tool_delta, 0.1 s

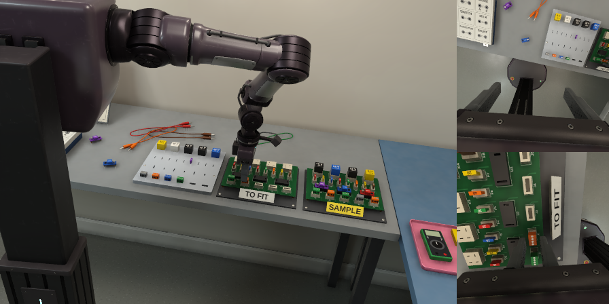R 100 782 1139, 0 100 0, -18 0 -98, 24. L -308 410 1142, 0 100 0, 100 0 -5, 110. Base. Camera 824, 3 52 85, 100 -6 0

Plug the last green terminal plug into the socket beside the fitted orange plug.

R468505491 L499500500500500500500 B500500500
